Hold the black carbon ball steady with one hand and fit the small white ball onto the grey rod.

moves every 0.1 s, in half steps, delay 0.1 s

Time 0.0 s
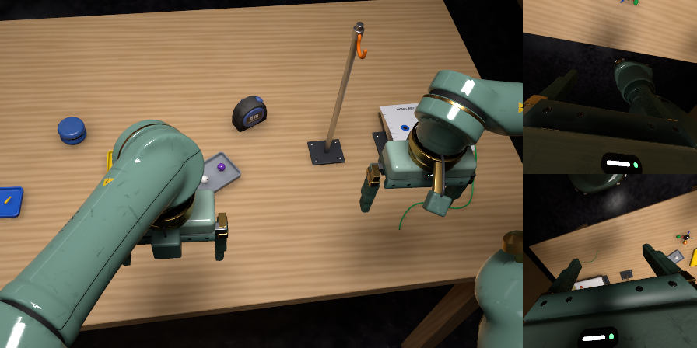C557 R567677352500600500400500491110e639627349 L484674329500600501600500509110e460614260

hold
L500498500
L492496503504496497500
L484494511507488493500e486520492
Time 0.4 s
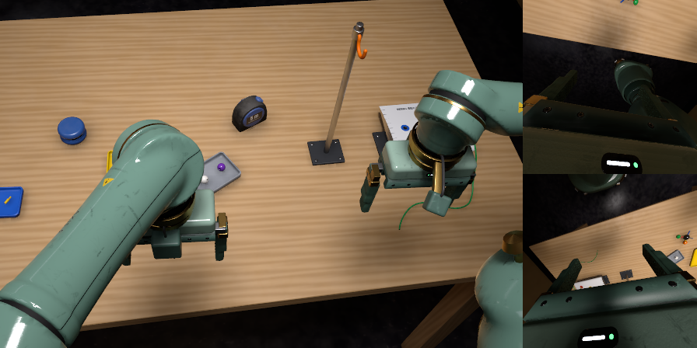C557 R567677353500600500400500491110e639627349 L484674329500600501600500509110e460614260

R500498498 L471490519510482488500e476532492
L458490526511476484500e468546491
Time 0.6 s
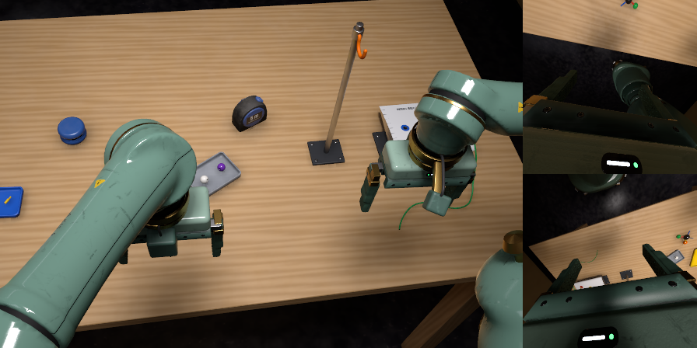C557 R567677353500600500400500491110e639627349 L482673330503600503599497513110e459616259

L446492530513468480500e462560490
L435498534514462475500e460572493
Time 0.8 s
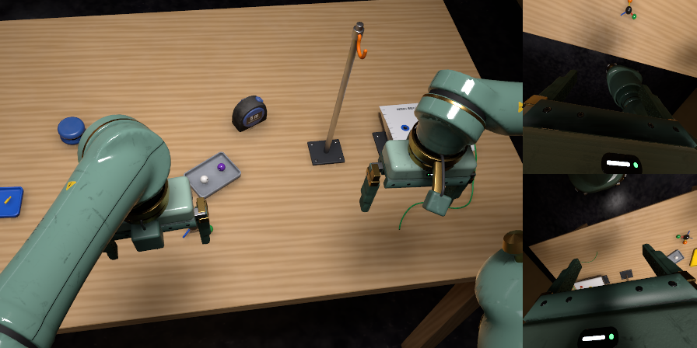C557 R567677353500600500400500491110e639627349 L478672333508599508597490521110e455620258

L425506537513460469500e459584499
L422520540510456466500e459594509
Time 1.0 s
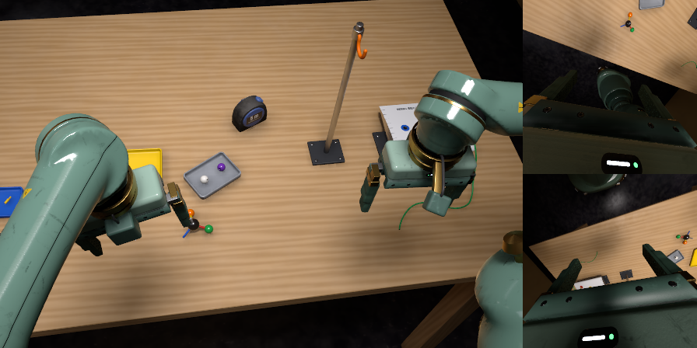C557 R567677353500600500400500491110e639627349 L471672336516598514592480533110e451628258

L423536546504456463500e461604523
L430554553499456462500e467610542
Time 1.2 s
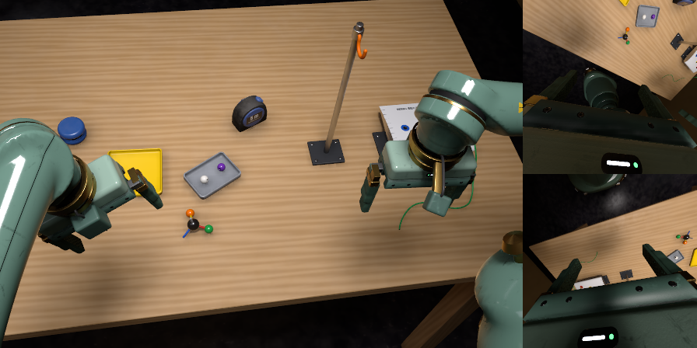C557 R567677352500600500400500491110e639627349 L463674341526594521582467546110e447638258

L444572563493458461500e475610557
L464586573487464462500e487608577
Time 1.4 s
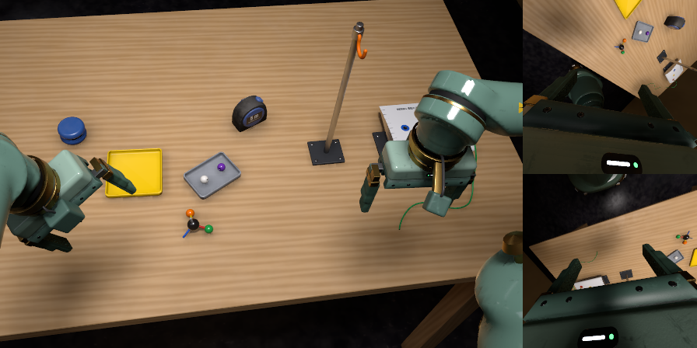C557 R567677352500600500400500491110e639627349 L455680346536589526568456559110e443650262

L486594582479470463500e500598593
L510596590474474468500e513582607
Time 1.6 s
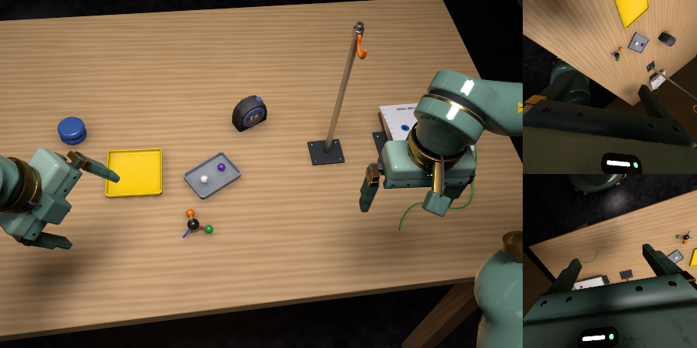C557 R567677352500600500400500491110e639627349 L451689354546585527552450569110e441661270

L533588596471480475500e526564617
L553582594469484483500e537550621
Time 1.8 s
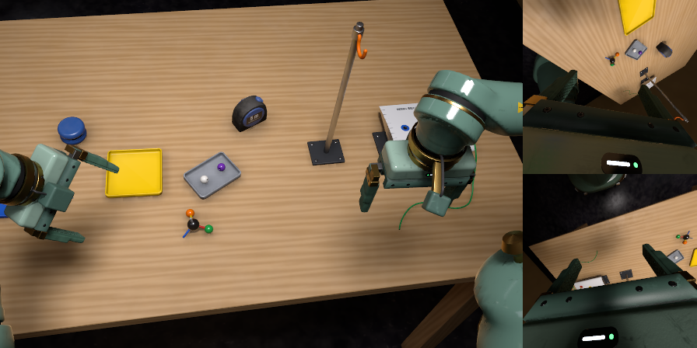C557 R567677352500600500400500491110e639627349 L452699363554581523539451578110e443670282

L567566592466488492500e548530624
L574548587467492498500e557512618
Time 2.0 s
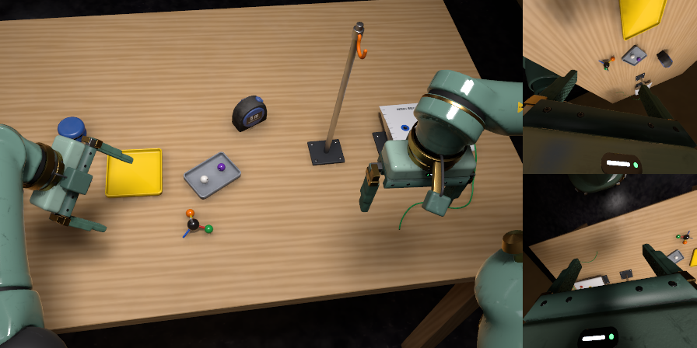C557 R567677353500600500400500491110e639626349 L457709373559579517531459586110e447676295

L575532580470494505500e564496611
R502498498 L573518571474494513500e566482598
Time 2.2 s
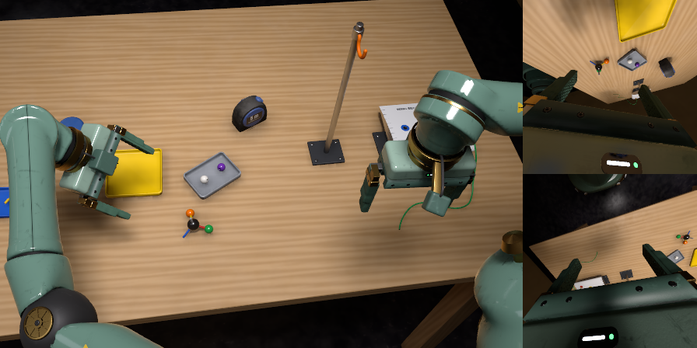C557 R567677353500600500400500491110e639627349 L465714383560580508528470591110e453678308

L565504560476496516500e568472586
L555494549481496520500
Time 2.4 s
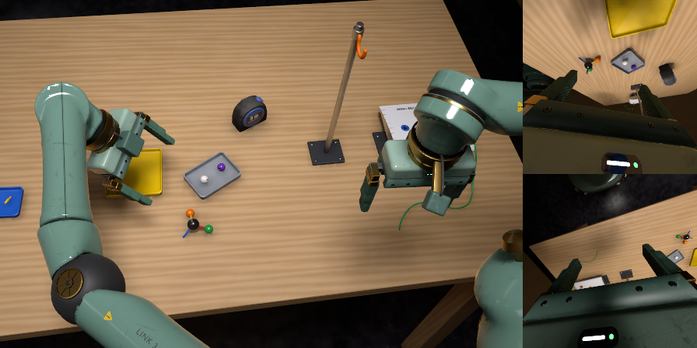C557 R567677353500600500400500491110e639626349 L471716389558582502528478593110e460676319

L546488541485496519500
L536484532489496518500
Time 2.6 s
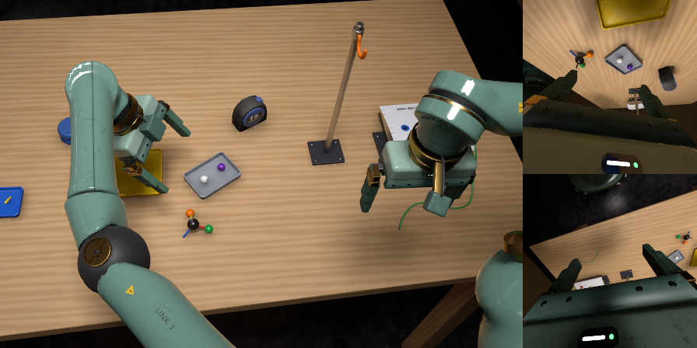C557 R567677352500600500400500491110e639627349 L479716396551586495527490596110e467673328

L528482523493496516500
L519486515494498513500
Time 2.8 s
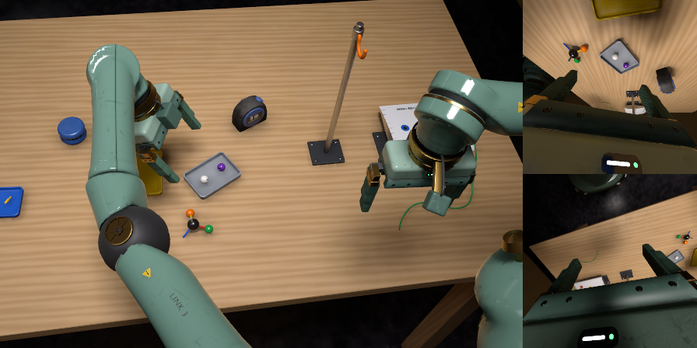C557 R567677353500600500400500491110e639627349 L483714399545589491527496596110e473670333

L510490508497498509500
hold
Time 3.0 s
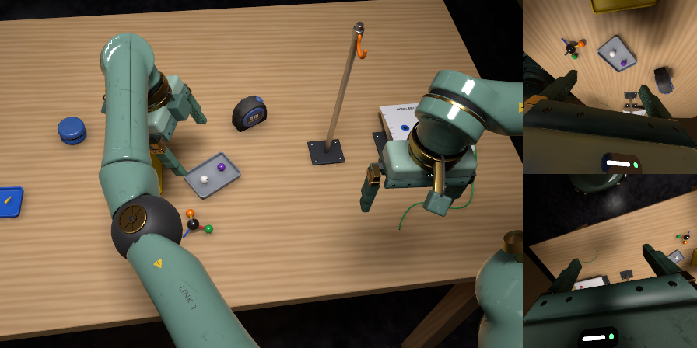C557 R567677352500600500400500491110e639627349 L485713401541591490526500597110e477668336

hold
hold
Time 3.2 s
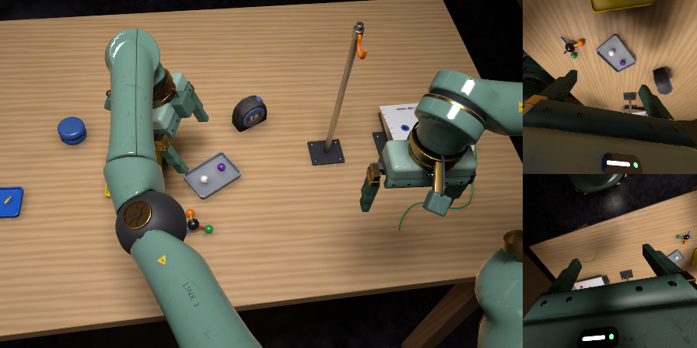C557 R567677353500600500400500491110e639627349 L486712402539591490525500597110e477667336

hold
R492502501501510506500 L502500500
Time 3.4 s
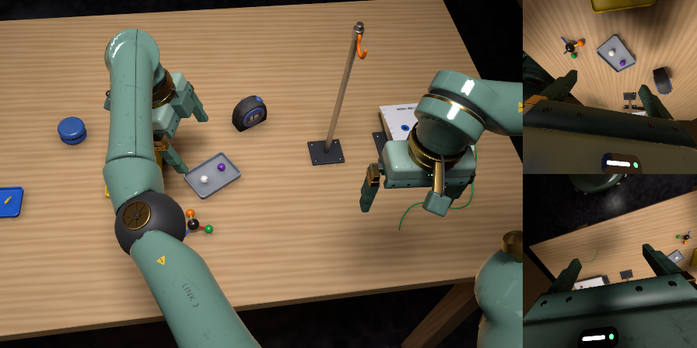C557 R567677352500600500400500491110e639627349 L486712402539591490525500597110e477667336

R482506503502522514460 L502502498500500500460
R473512507503528518460 L502504498500500500460
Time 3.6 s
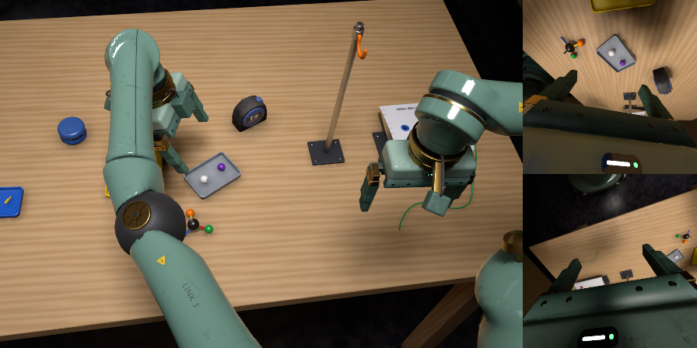C557 R566677353499600500400499494110e639627349 L486712402539591490525500597110e477667336

R465518508503530520460 L502504498500500500460
R455520510502532522460 L502506500500500500460
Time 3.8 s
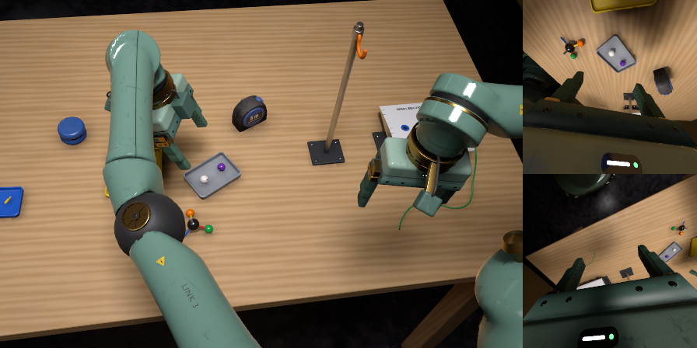C557 R563679354492600501400492504080e640630351 L486713402539591490525500597074e477668336

R449524511500532522462 L502506498500500500460
R444528514500532522500 L504508497500500500489
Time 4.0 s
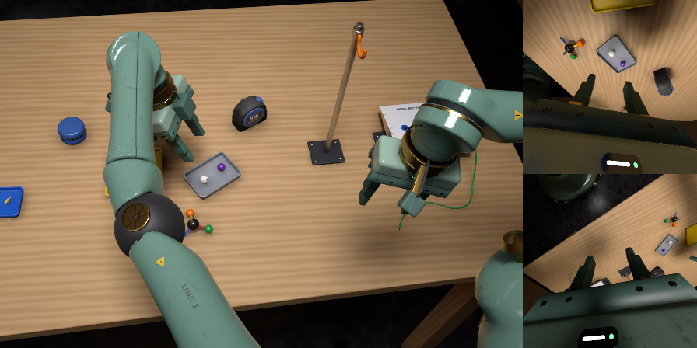C557 R559681355485599504403484516041e639633352 L486713402539591490525500597035e477668336

R438530517498532525500 L502510498
R434532518496532525500 L502512498
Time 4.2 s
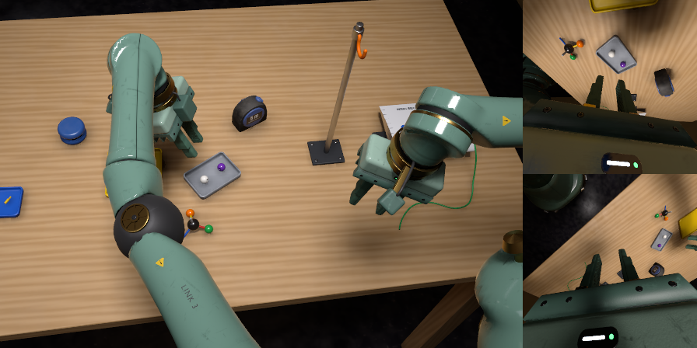C557 R553684356478597506407477527032e637637354 L486714402539591490525500597024e477669335

R432536518496530523500 L502512498
R428540519496530523500 L502512498
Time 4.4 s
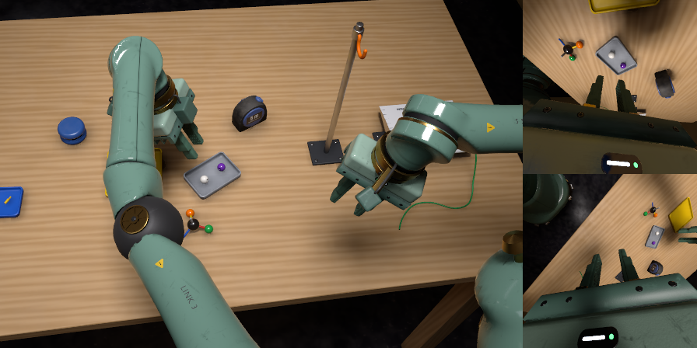C557 R546687358470595507413469539032e634642355 L487716401539591490525500597024e477670335

R426542519494530525500 L502514498
R426544519492530526500 L504516497
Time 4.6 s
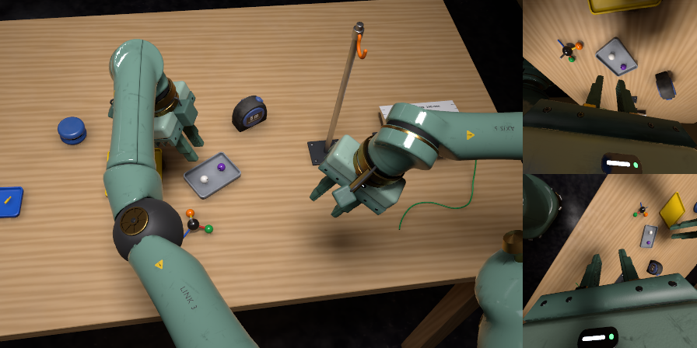C557 R540691360465593509419465546032e630648356 L487717401539591490525500597024e476671335

R426546519492528526500e462570501 L504516497
R426548519492528526500 L502516498
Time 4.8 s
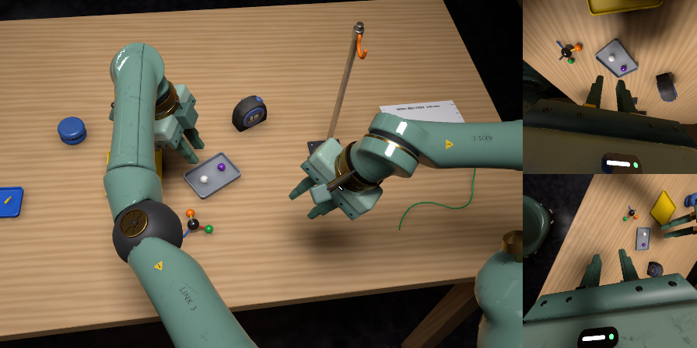C557 R532695362458590510428459556032e626654357 L487719401539591490525500597024e476672335

R428548519490528526500 L502516500
R430548518488528526500 L504516499
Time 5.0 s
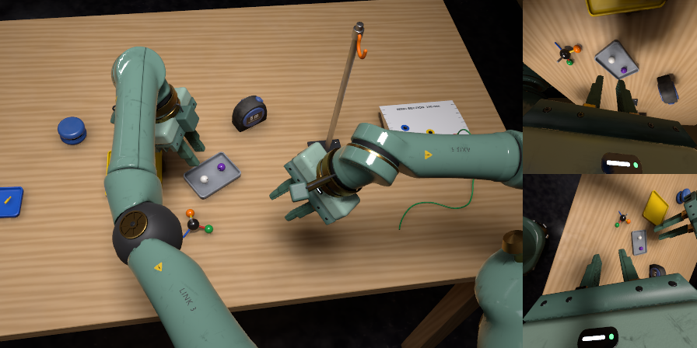C557 R522702364449585513441455567032e622661356 L487721401539591490525500597024e476673334

R432548518488526526500 L504516497
R436548517486526527500 L502516498
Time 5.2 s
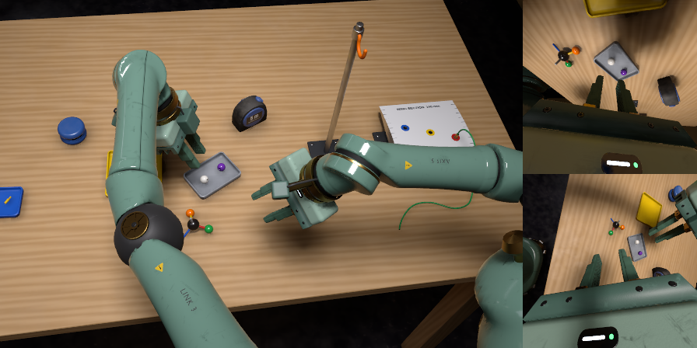C557 R514707366443581514452453574032e618668355 L488723401539591490525500597024e476673335

R442548516487524529500 L502516498
R448546515487524529500 L504516497
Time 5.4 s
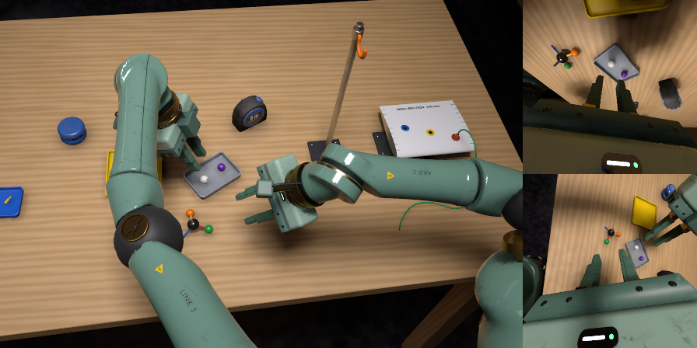C557 R507712368437576516464454581032e614675353 L488725401539591490525500597024e476675334

R451546513484524527500 L504516497
R457542511482522527500 L502516498
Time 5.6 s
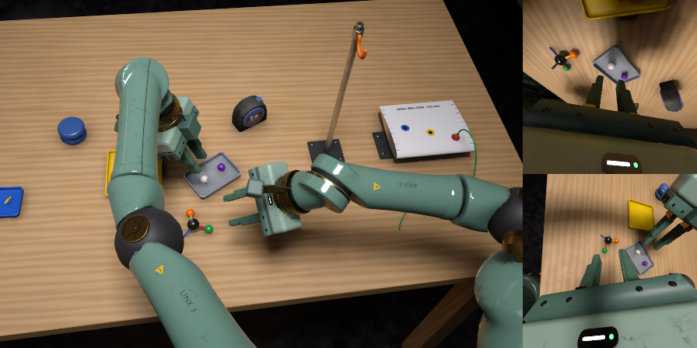C557 R501717370431570518476455586032e611683350 L488727401539591490525500597024e476676334

R463542508482520527500 L502514500
R469538509482520527500 L502512500
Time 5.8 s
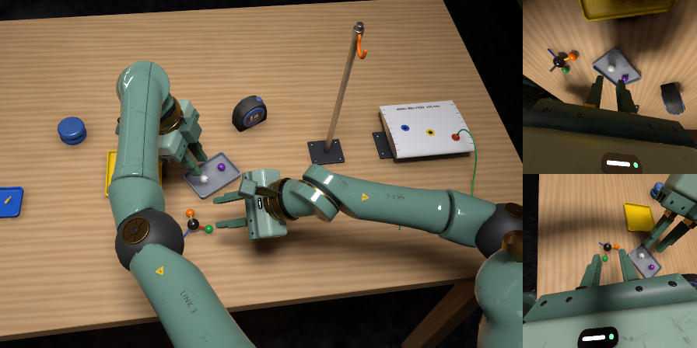C557 R497722371426565519488460591032e608689347 L488729401539591490525500597024e476677334

R475536506480520528500 L502512498
R481530505480518528500 L502510498
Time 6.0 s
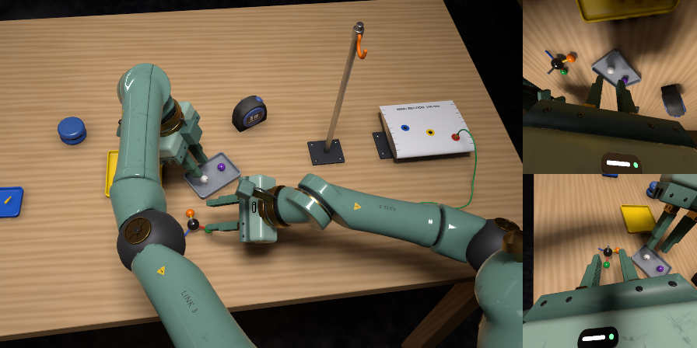C557 R493726372421559520498466594032e606695343 L488730401539591490525500597024e477677334

R485526505480518528500 L502508498
R490520504480516526500 L502506500
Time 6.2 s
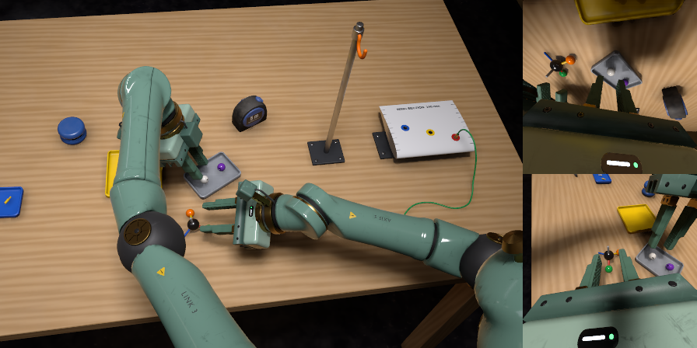C557 R491730373417552521508473596032e605701340 L488732401539591490525500597024e477678334

R494514501484512523500 L502504500
R498508500490506514500
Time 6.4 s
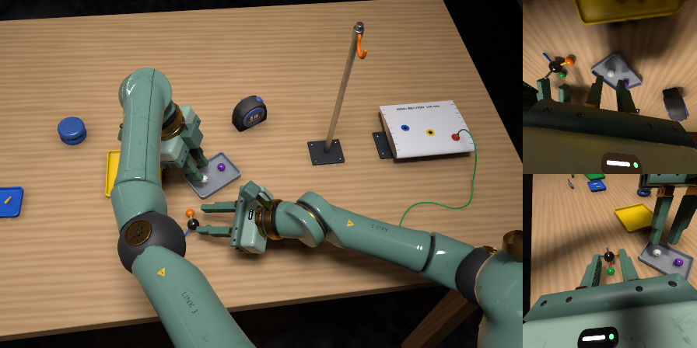C557 R489732373414545523516482597032e605705336 L489733401539591490525500597024e477678334

hold
L500498498
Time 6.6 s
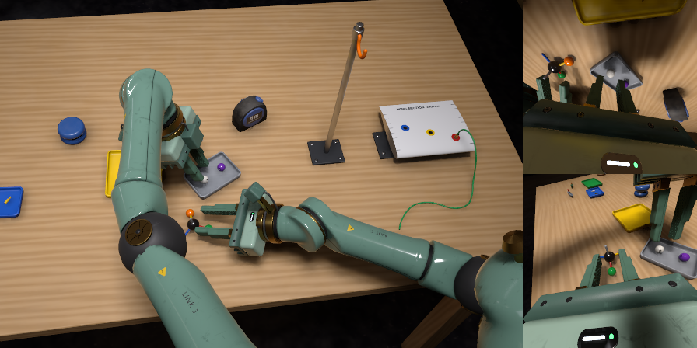C557 R489733373412541523519487597032e605708335 L489733401539591490525500597024e477678334

hold
R500498498
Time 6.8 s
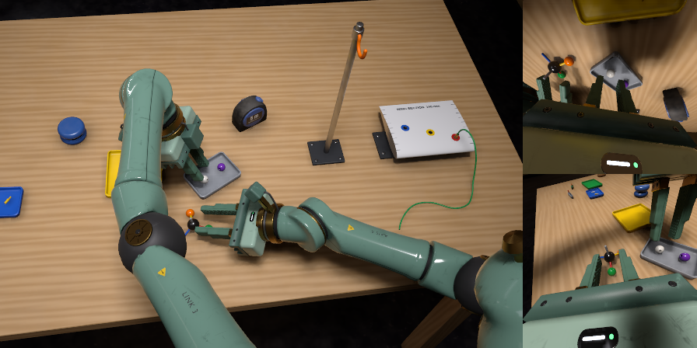C557 R489733373412541523519487597032e605708334 L489733401539591490525500597024e477678334

hold
L500498498
hold
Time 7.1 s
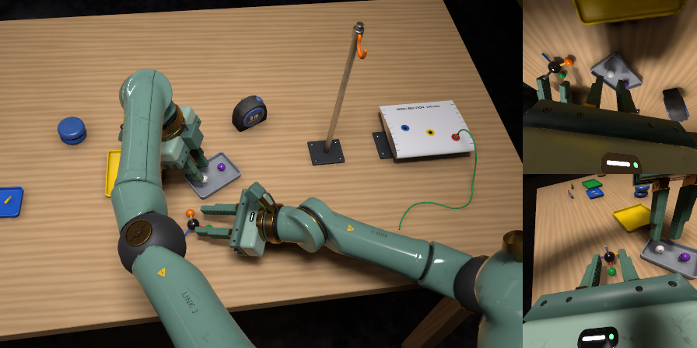C557 R489733373412541523519487597032e605708334 L489733400539591490525500597024e477678334

hold
hold
R498502498 L502502500
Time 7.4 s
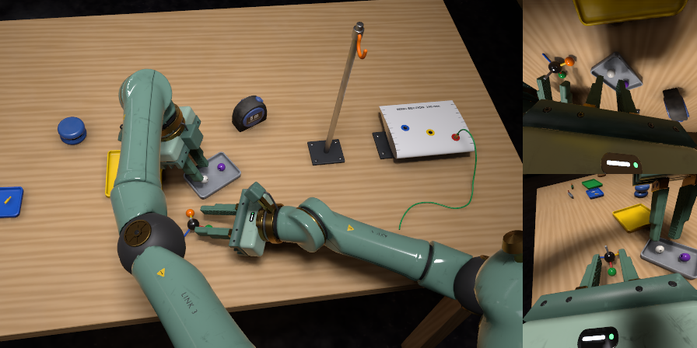C557 R489733373412541523519487597032e605708334 L489733400539591490525500597024e477678334

R496506499 L504508499
R492512499 L506514499
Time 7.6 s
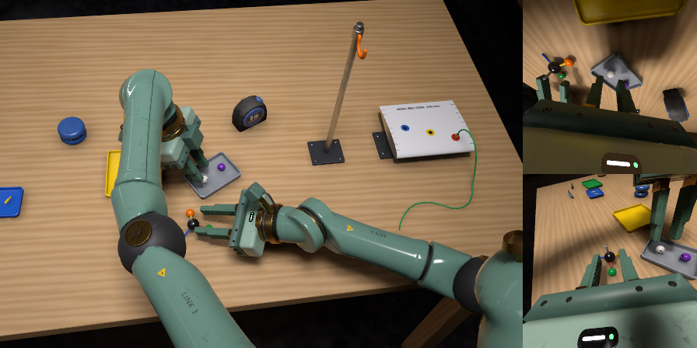C557 R489733373412541523519487597032e605708334 L489733400539591490525500597024e477679334

R490516500502500500500 L506518499500500498500
R488516502 L506522497
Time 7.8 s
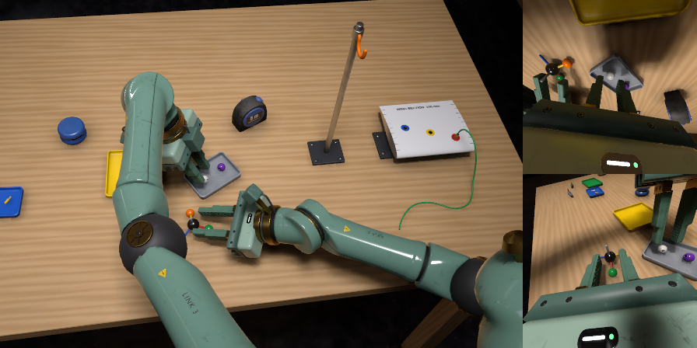C557 R488735373412541523519487597032e603707334 L489735400539591490525500597024e477679334

R486516502 L508522497
R488512502 L506516499
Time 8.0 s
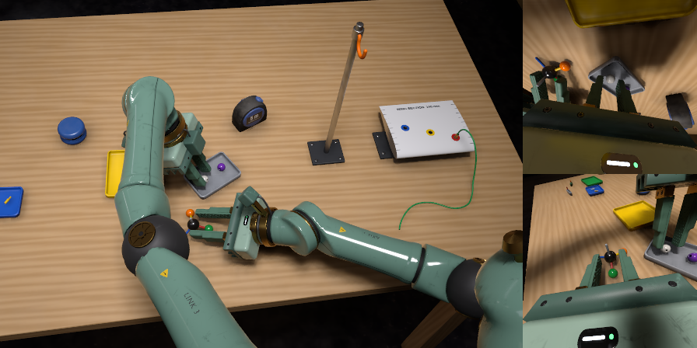C557 R487736373412541523519487597032e601707333 L490737400540591489525500597024e478681334

R492508501 L504510499
hold
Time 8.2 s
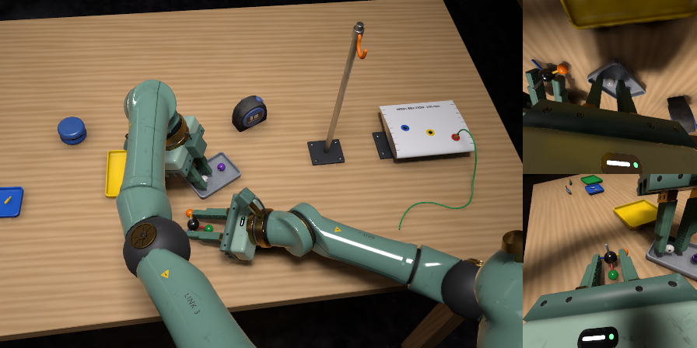C557 R485738374412541523519486597032e599706332 L490739400540591489525500597024e478682334

hold
hold
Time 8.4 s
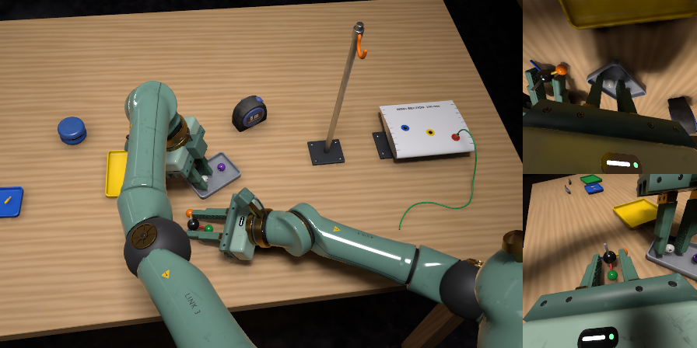C557 R485739374412541523519486597032e598705332 L491740400540591489525500597024e478682334

R500500500500500502468 L502500500502500500476
hold
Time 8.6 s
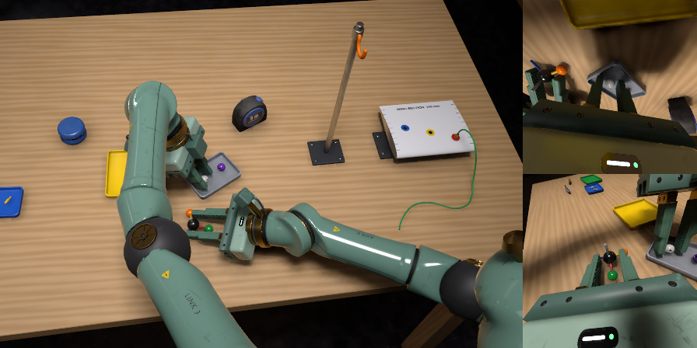C557 R485739374412541523519486597032e598705332 L491740400540591489525500597024e478682334

R500498498
hold
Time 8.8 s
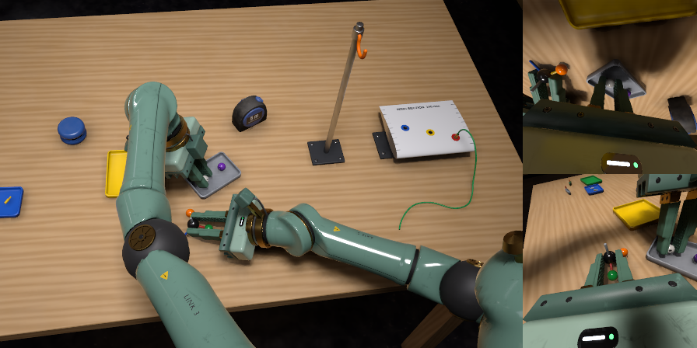C557 R485739374411540523519486597021e598705332 L491740400540591490525499597016e478682334

hold
L500500498
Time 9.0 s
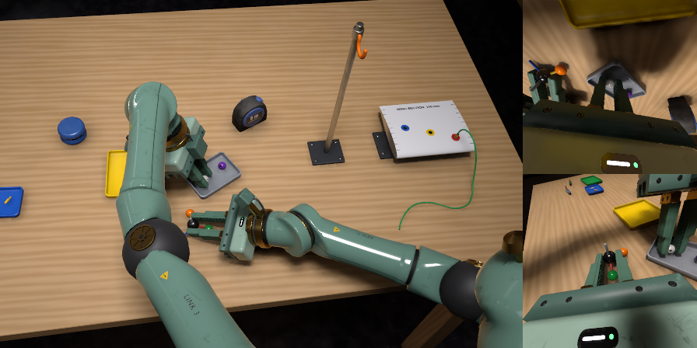C557 R485739374411540523519486597021e598705331 L491740400540591490525499597016e478682334

hold
hold
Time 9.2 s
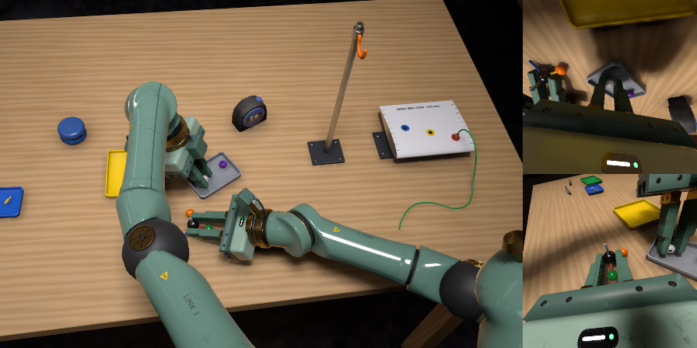C557 R485739374411540523519487597021e598705331 L491740400540591490525499597016e478682334

hold
hold
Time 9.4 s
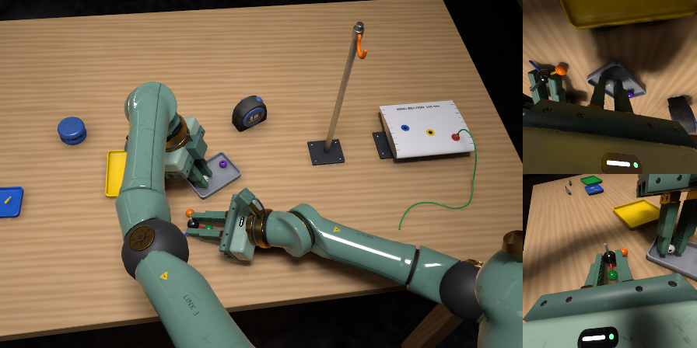C557 R485739374411540523519486597021e598705331 L491740400540591490525499597016e478682334

R500498498
hold
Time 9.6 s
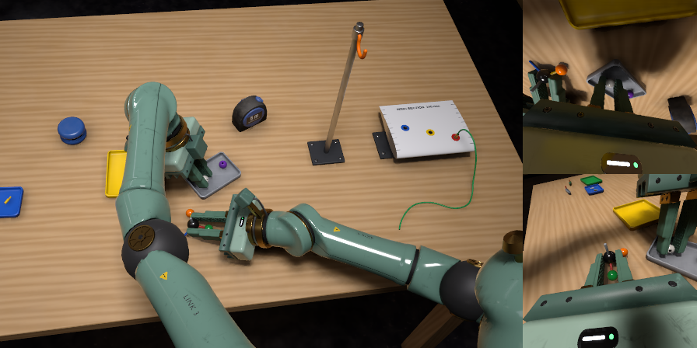C557 R485739374411540523519486597021e598705332 L491740400540591490525499597016e478682334

hold
R502488498 L502478498504504499500
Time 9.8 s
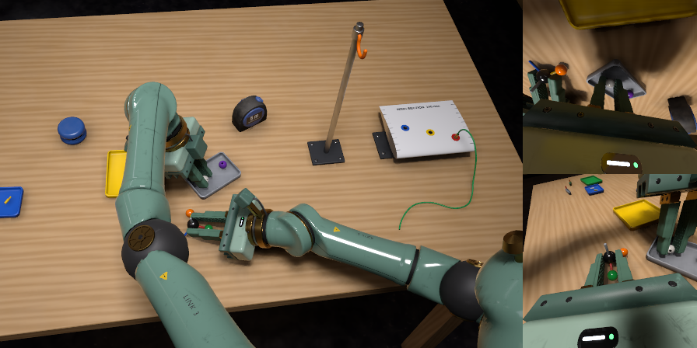C557 R485739374412540523519486597021e598705331 L491740400540591490525499597016e478682334

R504478497 L502458498511508496500e466484481
R508476499498500500500 L501450496521514492500
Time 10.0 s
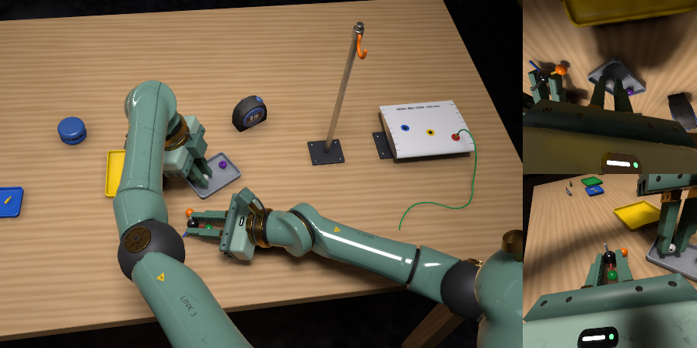C557 R485737374411540523519486597021e599706332 L491737400540591491527497596016e476682333

R512478500496502501500 L503452493527518489500
R514482500492502503500 L505454493530520489500
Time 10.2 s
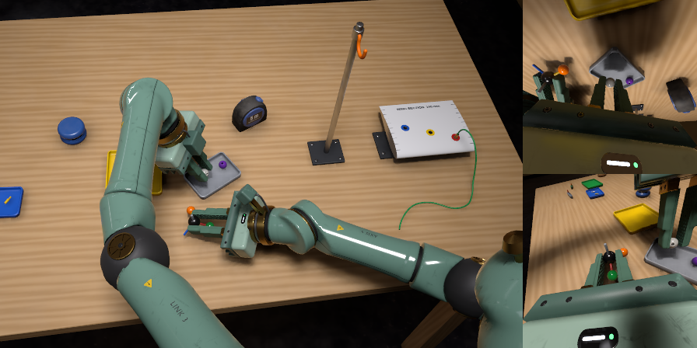C557 R485735374411540523519487597021e600706333 L491733400542591495531491595016e471680330

R514484498489502506500 L505454491530522489500
R516484497489502506500 L506454489531522491500
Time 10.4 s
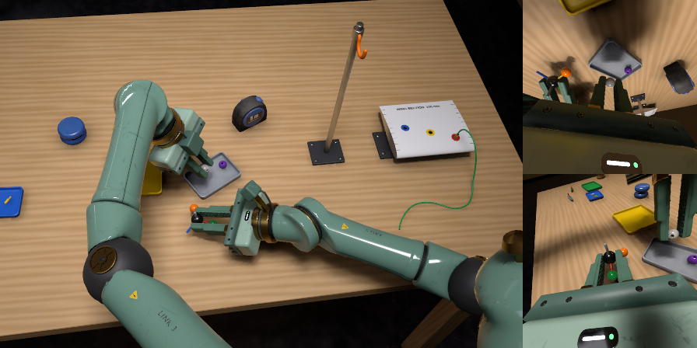C557 R487733374411540523521491597021e602706334 L491728399547588504539476589016e466680325

R520484497489502506500 L508456486531520493500
R522486498489502506500 L507458484533520492500
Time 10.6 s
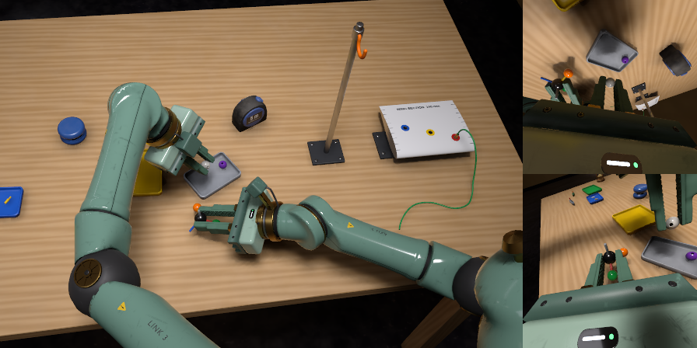C557 R489731374411539522522496597021e604708334 L492723398550586510545465582016e462680321

R522486498489502506500 L509462482533520494500
R522488498489502506500 L509464482534518496500
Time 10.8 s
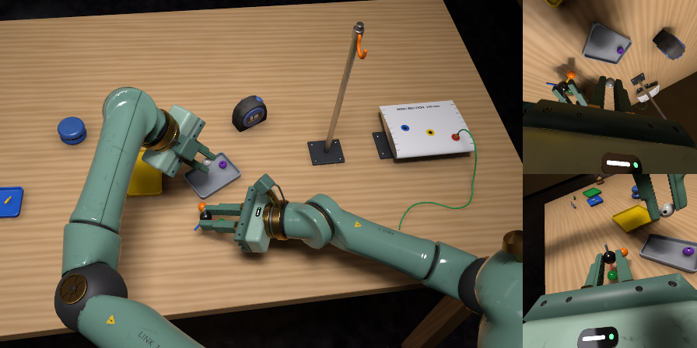C557 R491730374410538521523499597021e607709335 L493719397552584515549456576016e459681316

R522488498489500506500 L511466480534518496500
R520488497487500504500 L512470478534518496500
